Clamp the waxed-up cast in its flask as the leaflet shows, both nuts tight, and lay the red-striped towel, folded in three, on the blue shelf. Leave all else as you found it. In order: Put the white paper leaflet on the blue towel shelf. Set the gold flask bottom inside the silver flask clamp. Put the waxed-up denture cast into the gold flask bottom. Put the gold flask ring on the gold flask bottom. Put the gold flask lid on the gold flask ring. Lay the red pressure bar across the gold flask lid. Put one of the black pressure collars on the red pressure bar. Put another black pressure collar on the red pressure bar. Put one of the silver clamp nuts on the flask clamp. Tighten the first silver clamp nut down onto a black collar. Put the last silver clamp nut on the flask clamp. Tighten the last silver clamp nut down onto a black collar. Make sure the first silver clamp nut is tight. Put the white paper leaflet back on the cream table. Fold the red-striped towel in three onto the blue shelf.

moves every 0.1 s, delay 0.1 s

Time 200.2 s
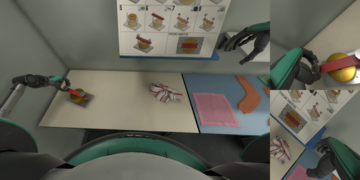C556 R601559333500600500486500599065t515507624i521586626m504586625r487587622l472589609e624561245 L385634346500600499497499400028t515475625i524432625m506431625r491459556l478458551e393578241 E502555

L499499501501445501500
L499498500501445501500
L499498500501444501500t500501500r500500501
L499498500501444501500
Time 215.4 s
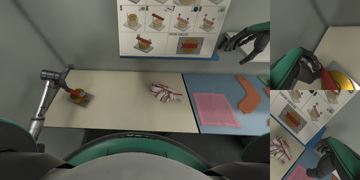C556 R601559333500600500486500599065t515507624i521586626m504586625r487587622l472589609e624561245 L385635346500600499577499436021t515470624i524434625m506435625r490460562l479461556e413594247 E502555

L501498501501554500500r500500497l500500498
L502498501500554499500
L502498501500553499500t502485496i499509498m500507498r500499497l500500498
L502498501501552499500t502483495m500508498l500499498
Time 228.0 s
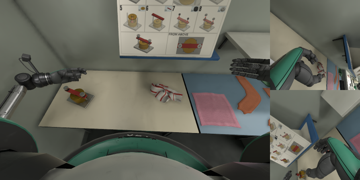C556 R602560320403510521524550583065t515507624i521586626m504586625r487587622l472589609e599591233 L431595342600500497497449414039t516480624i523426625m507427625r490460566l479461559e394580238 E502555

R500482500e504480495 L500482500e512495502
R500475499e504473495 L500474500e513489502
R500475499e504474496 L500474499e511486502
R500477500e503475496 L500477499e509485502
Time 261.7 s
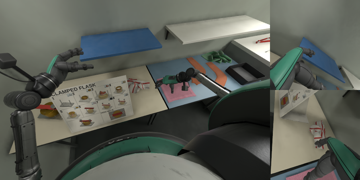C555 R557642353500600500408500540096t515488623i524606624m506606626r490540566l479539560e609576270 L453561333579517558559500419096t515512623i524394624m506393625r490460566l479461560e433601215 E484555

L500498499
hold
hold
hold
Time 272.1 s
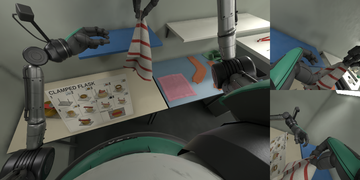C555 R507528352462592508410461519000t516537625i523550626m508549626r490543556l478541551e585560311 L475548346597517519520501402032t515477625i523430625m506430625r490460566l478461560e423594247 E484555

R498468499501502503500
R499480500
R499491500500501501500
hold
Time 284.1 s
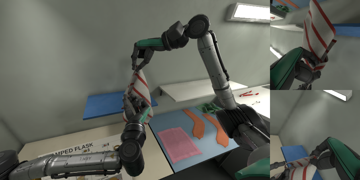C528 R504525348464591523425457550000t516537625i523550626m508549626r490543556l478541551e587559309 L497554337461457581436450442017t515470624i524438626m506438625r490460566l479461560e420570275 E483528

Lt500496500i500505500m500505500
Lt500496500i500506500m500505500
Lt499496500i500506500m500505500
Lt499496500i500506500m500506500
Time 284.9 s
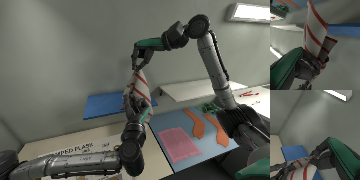C528 R504525348464591523425458550000t516537625i523550626m508549626r490543556l478541551e587559309 L497554337461457581436450442000t515464625i525449626m507449627r490460566l479461560e420570275 E483528

Lt501481493i497509496m499511494r500500499l500500499
Lt504466485i494515493m497517490r500500497l500500497
Lt506455476i493519490m496522486l501500497
Lr500500497
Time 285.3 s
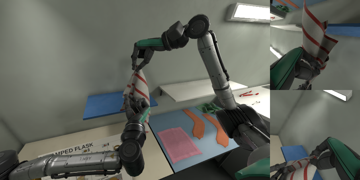C528 R504525348464591523425458550000t516537625i523550626m508549626r490543556l478541551e587559309 L497554337461457581436450442000t515465626i525453624m508451626r490460564l478461558e420570275 E483528

Li492517491r500500497l501499497
Li492519490
Lr500500497
Lr500500497l500500498
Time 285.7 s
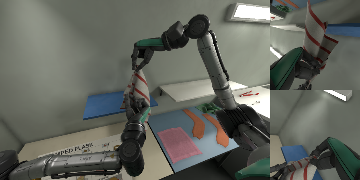C528 R504525348464591523425458550000t516537625i523550626m508549626r490543556l478541551e587559309 L497554337461457581436450442000t514464625i524451625m506451626r490460561l479460555e420570275 E483528

Ll500500498
Lr500499497l500500498
Ll500499498
hold
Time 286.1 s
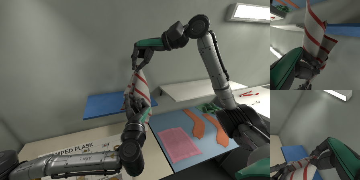C528 R504525348464591523425458550000t516537625i523550626m508549626r490543556l478541551e587559309 L497554337461457581436450442000t514464625i524451625m506451626r490460558l479460552e420570275 E483528

Lr499499499
Ll500499499
Lr500498499
hold
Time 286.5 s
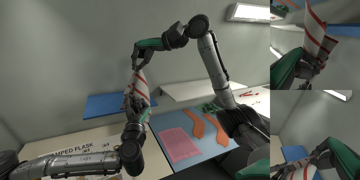C528 R504525348464591523425458550000t516537625i523550626m508549626r490543556l478541551e587559309 L497554337461457581436450442000t514464625i524451625m506451626r490459556l478458551e420570275 E483528

hold
hold
hold
hold
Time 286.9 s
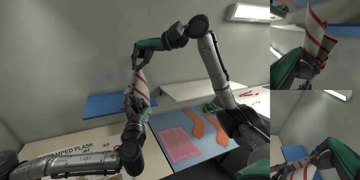C528 R504525348464591523425458550000t516537625i523550626m508549626r490543556l478541551e587559309 L497554337461457581436450442000t514464625i524451625m506451626r490457556l478458551e420570275 E483528

hold
hold
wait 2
R501499500498500501500 L499496499499500495500
R502499501496500502500 L498492499498500488500
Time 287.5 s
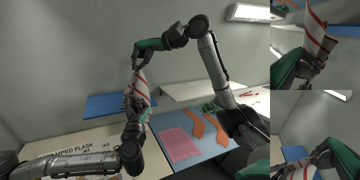C528 R504525348464591523425458550000t516537625i523550626m508549626r490543556l478541551e587559309 L497554337461457581436450442000t514464625i524451625m506451626r490457556l478458551e420570275 E483528

R504499503494501504500 L497487498495499478500
R506499504493502506500 L497483498493498470500
R506499505492502506500 L497481498492497465500
R506499504492501506500 L497481499492496462500
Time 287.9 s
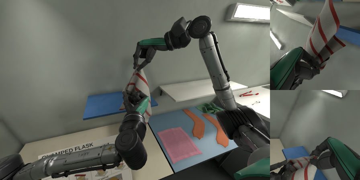C528 R506525349459590515428457555000t516537625i523550626m508549626r490543556l478541551e588560309 L495549336448480583422471444000t514463625i524451625m506451626r490457556l478458551e423573274 E483528

R505498503492501505500 L496482499491496461500
R504499503492501505500 L495482500491496461500e523512499
R503499503493501505500 L495482500491495461500e525510500
R503499503493502505500 L495483500490495461500e526507501
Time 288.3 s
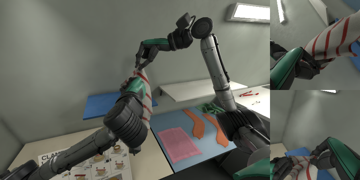C528 R508525350452587506433459561000t516537625i523550626m508549626r490543556l478541551e588562308 L493543336444524579420509440000t514463625i524451625m506451626r490457556l478458551e432580274 E483528

R504499502493501505500 L494484501489495462500e514496506
R504499502494501505500 L494484501489495462500e499484511
R503500503494501505500 L494484501489495462500e489479511
R501500502494501504500 L493485502488495462500e485480509
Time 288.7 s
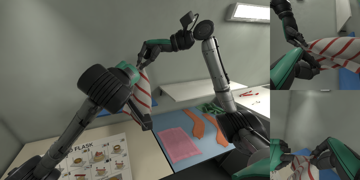C528 R509524351446584499436460566000t516537625i523550626m508549626r490543556l478541551e588563308 L492538336460559570436537432000t513463625i524451625m506451626r490457556l478458551e438578276 E483528

R502498502494501504500 L492485502487495462500e482481506
R502499502494501504500 L492487502487495462500e480484503
R503499501494501505500 L492488502486496463500e477488499
R503499501494501504500i497486494 L493489503485497463500e475489497
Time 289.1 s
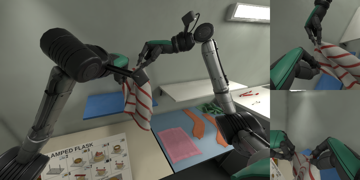C528 R509524352440580492440462571000t517537625i523551626m508549626r490543556l478541551e588565307 L490533336501585553470550419000t513463625i524451625m507451626r490457556l478458551e431570279 E483528

R503498502493501504500 L493488503484497463500t507456476e473489495
R503499502493502505500 L492489503482497463500e473489493
R503499502492502506500i493488495 L492487504480497464500e481494494
R502500501491501506500 L492486504479497465500e488497495
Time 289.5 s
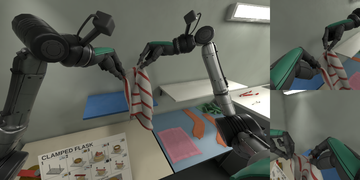C528 R510524352434574486445465576000t517537625i528549625m508549626r490543556l478541551e588567306 L489528337546583532498537407000t513463625i524451625m507451626r490457556l478458551e421566277 E483528

R503500501490501507500 L494485505476497467500e494495499
R502500501489502508500 L495483506475496472500e496488503
R501500501488502509500 L498479506479495484500e501477509
R500499500486502510500 L500475505487494498500e498460511
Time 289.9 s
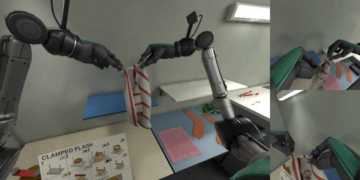C528 R510523352426563477450471582000t516537625i524551626m508549626r490543556l478541551e587569305 L488520338577562510513501401000t514460625i523456623m506450626r490457556l478458551e417563277 E483528

R500500499484503511500 L504470504498491516500e497440511
R499500497483503512500e500507495 L507468504506489530500e499421507
R497499496484503512500e495515493 L510466503510488537500m497522486e505410500
R496500495484503512500e493518493 L511468504511488538500e512410490
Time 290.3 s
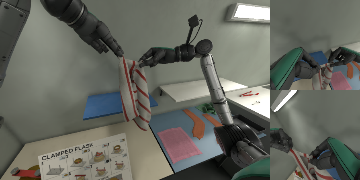C529 R509523351416544468457484589000t517537625i524551626m508549626r490543556l478541551e587574303 L489509340556581519525505403000t514460625i523456623m506450626r490457556l478458551e417539281 E483528

R495499495484502512500 L511469506510489536500e521416483
R494499495485502511500 L510474506509490532500e528429480
R495499496489502508500 L508480505507493525500e526449482
R496500497493501505500 L506487504505496517500e520468487
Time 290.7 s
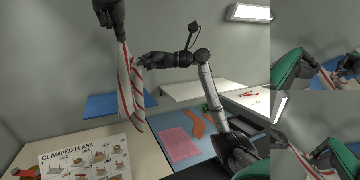C528 R507522349409522464462497593000t517537625i524551626m508549626r490543556l478541551e584580300 L491497343508593535531531410000t514460625i523456623m506451626r490457556l478458551e425504275 E483528

L502493502503498508500e510485493
R498500500499500501500
L499499500501500500500
hold
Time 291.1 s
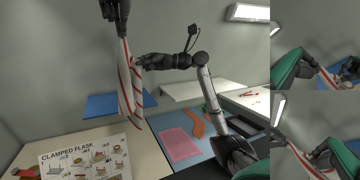C528 R506521349408517463463500593000t517537625i524551626m508549626r490543556l478541551e584582299 L492495344496592538530538412000t514460625i523456623m506451626r490457556l478458551e430496272 E483528

hold
hold
L501500499
R501500499 L501500499
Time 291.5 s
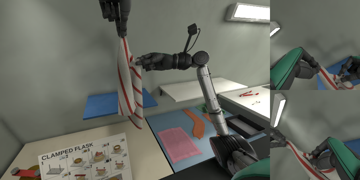C528 R506521349408517463463500593000t517537625i524551626m508549626r490543556l478541551e583582299 L492495344497592539530538412000t514460625i523456623m506451626r490457556l478458551e430496272 E483528

L501500500
hold
L500499500
hold
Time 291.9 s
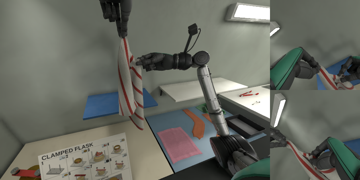C528 R506521349408517463463500593000t517537625i524551626m508549626r490543556l478541551e584582298 L493495344497592539530538412000t514460625i523456623m506451626r490457556l478458551e431496272 E483528

hold
hold
hold
hold
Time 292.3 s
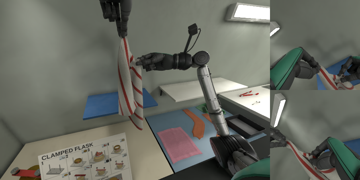C528 R506521349408517463463500593000t517537625i524551626m508549626r490543556l478541551e584582298 L493495344497592539530538412000t514460625i523456623m506451626r490457556l478458551e431496272 E483528

hold
hold
hold
hold
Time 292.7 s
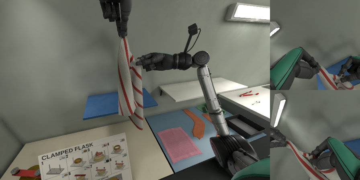C528 R506522349408517463463500593000t517537625i524551626m508549626r490543556l478541551e584582298 L493495344497592539530538412000t514460625i523456623m506451626r490457556l478458551e430496272 E483528

hold
hold
hold
hold
hold
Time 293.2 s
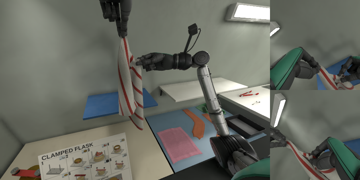C528 R506521349408517463463500593000t517537625i524551626m508549626r490543556l478541551e584582298 L493495344497592539530538412000t514460625i523456623m506451626r490457556l478458551e430496272 E483528

hold
hold
Rt501520492i497489495m498493495r500500501
Rt499507496i500503500m499504498r500499504l500499501
Rt499492499i501514500m499516500r500498508l501498506
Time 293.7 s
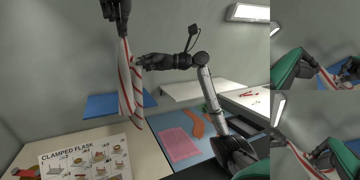C528 R506522349408517463463500593000t517538625i525551626m508549625r490543556l478541551e584582298 L493495344497592539530538412000t514460625i523456623m506451626r490457556l478458551e430496272 E483528

Rt498485500i499514499m499519500r500499505l500498505
Rt498483501i500518500m499519501
Rt499490500i499510499m499509500r500500502l500500502
Rt500497500i499505500
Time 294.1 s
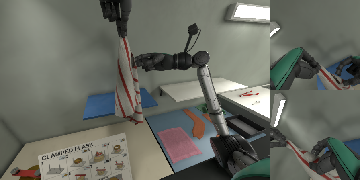C528 R506522349408517463463500593030t515524624i524568626m507570625r490541562l478539556e584582298 L493495344497592539530538412000t514460625i523456623m506451626r490457556l478458551e431496272 E483528

Rr500500502l501500502
Rr500500502
Rl501500502
hold
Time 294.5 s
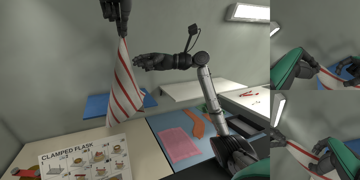C528 R506522349408517463463500593033t515523624i523570625m506571625r490541565l479539558e584582298 L493495344497592539530538412000t514460625i523456623m506451626r490457556l478458551e431496272 E483528

Rr500499501l500500501
hold
hold
R504499502
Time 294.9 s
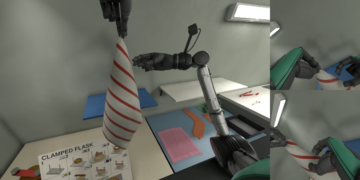C528 R506522349408517463463500593033t515523624i523570625m506571625r490540566l479539560e584582298 L493495344497592539530538412000t514460625i523456623m506451626r490457556l478458551e431496272 E483528

R512497505
R520496508
R526496510
R529501511
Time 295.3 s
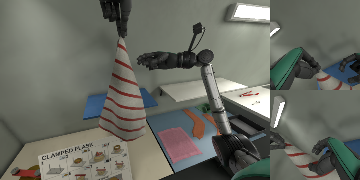C528 R512521351408517463463500593033t515523624i523570625m506571625r490540566l479539560e585581299 L493495344497592539530538412000t514460625i523456623m506451626r490457556l478458551e431496272 E483528

R529509510
R524520508
R517531506
R511538504
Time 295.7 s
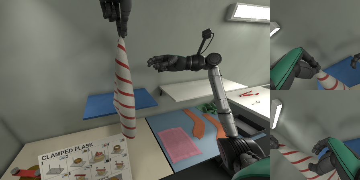C528 R523526355408517464463500593033t515523624i523570625m506571625r490540566l479539560e588582296 L493495344497592539530538412000t514460625i523456623m506451626r490457556l478458551e430496272 E483528

R508540502
R507540501
R507540501
R507536502
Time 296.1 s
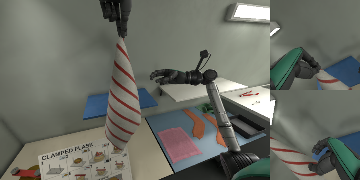C528 R527543356408517463463500593033t515523624i523570625m506571625r490540566l479539560e588590288 L493495344497592539530538412000t514460625i523456623m506451626r490457556l478458551e431496272 E483528

R505528501
R503517501
R501507500
R500501500
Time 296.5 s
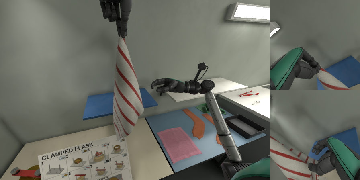C528 R529554356409517463463500593033t515523624i523570625m506571625r490540566l479539560e587595282 L493495344497592539530538412000t514460625i523456623m506451626r490457556l478458551e430496272 E483528

hold
hold
hold
hold
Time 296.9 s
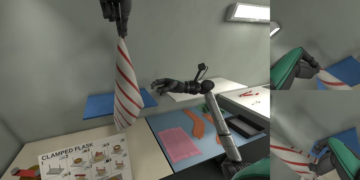C528 R529554356409517463463500593033t515523624i523570625m506571625r490540566l479539560e587595282 L493495344497592539530538412000t514460625i523456623m506451626r490457556l478458551e431496272 E483528

R499499500
hold
hold
hold
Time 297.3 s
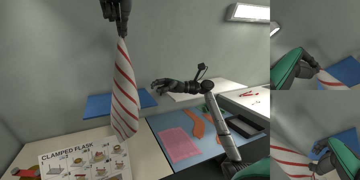C528 R529553356409517463463500593033t515523624i523570625m506571625r490540566l479539560e587595282 L493495344497592539530538412000t514460625i523456623m506451626r490457556l478458551e430496272 E483528

hold
hold
hold
hold
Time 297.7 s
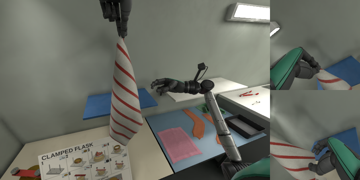C528 R529553357409517463463500593033t515523624i523570625m506571625r490540566l479539560e587595282 L493495344497592539530538412000t514460625i523456623m506451626r490457556l478458551e430496272 E483528

hold
hold
hold
hold
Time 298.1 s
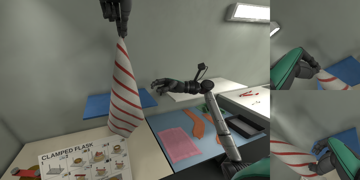C528 R529553357409517463463500593033t515523624i523570625m506571625r490540566l479539560e587595282 L493495344497592539530538412000t514460625i523456623m506451626r490457556l478458551e431496272 E483528

hold
hold
hold
hold
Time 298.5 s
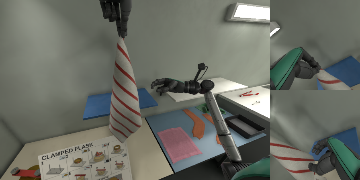C528 R529553357409517463463500593033t515523624i523570625m506571625r490540566l479539560e587595282 L493495344497592539530538412000t514460625i523456623m506451626r490457556l478458551e430496272 E483528

hold
hold
hold
hold
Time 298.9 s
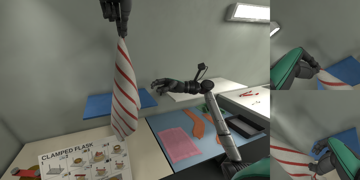C528 R529553357409517463463500593033t515523624i523570625m506571625r490540566l479539560e587595282 L493495344497592539530538412000t514460625i523456623m506451626r490457556l478458551e430496272 E483528

hold
hold
hold
hold
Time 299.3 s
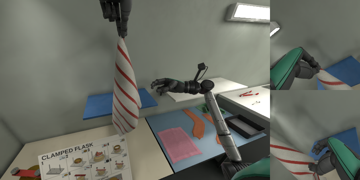C528 R529553357409517463463500593033t515523624i523570625m506571625r490540566l479539560e587595282 L493495344497592539530538412000t514460625i523456623m506451626r490457556l478458551e430496272 E483528

hold
hold
hold
hold
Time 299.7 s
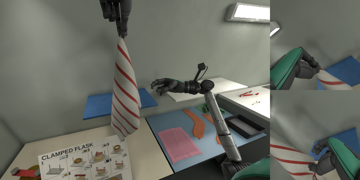C528 R529553357409517463463500593033t515523624i523570625m506571625r490540566l479539560e587595282 L493495344497592539530538412000t514460625i523456623m506451626r490457556l478458551e430496272 E483528

hold
hold
hold
hold
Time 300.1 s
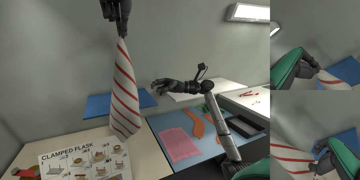C528 R529553357409517463463500593033t515523624i523570625m506571625r490540566l479539560e587595282 L493495344497592539530538412000t514460625i523456623m506451626r490457556l478458551e430496272 E483528

hold
hold
hold
hold
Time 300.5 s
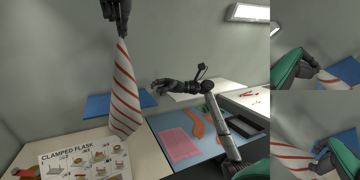C528 R529553357409517463463500593033t515523624i523570625m506571625r490540566l479539560e587595282 L493495344497592539530538412000t514460625i523456623m506451626r490457556l478458551e430496272 E483528

hold
hold
hold
hold
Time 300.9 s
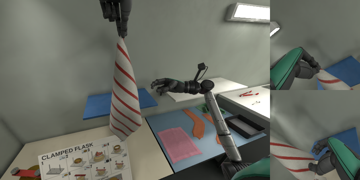C528 R529553357409517463463500593033t515523624i523570625m506571625r490540566l479539560e587595282 L493495344497592539530538412000t514460625i523456623m506451626r490457556l478458551e430496272 E483528

hold
hold
hold
hold
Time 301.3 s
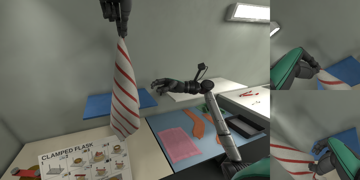C528 R529553356409517463463500593033t515523624i523570625m506571625r490540566l479539560e587595282 L493495344497592539530538412000t514460625i523456623m506451626r490457556l478458551e430496272 E483528

hold
hold
hold
hold
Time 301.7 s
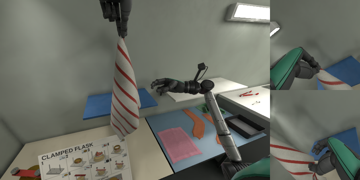C528 R529553357409517463463500593033t515523624i523570625m506571625r490540566l479539560e587595282 L493495344497592539530538412000t514460625i523456623m506451626r490457556l478458551e430496272 E483528

hold
hold
hold
hold
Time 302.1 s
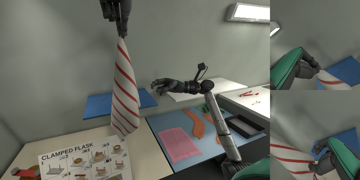C528 R529553357409517463463500593033t515523624i523570625m506571625r490540566l479539560e587595282 L493495344497592539530538412000t514460625i523456623m506451626r490457556l478458551e430496272 E483528

hold
hold
hold
hold
